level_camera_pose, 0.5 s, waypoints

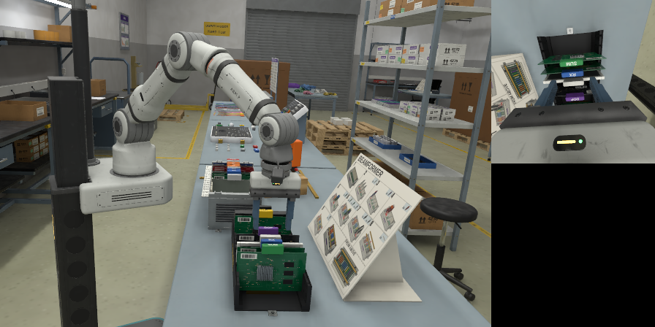R 80 377 887, 0 100 1, -100 0 -5, 64. Base. Camera 549, 1 26 97, 100 -5 0
R520594472500600501400500495064 B500500500

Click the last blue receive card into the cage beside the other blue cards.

R520596470500600500400500495064
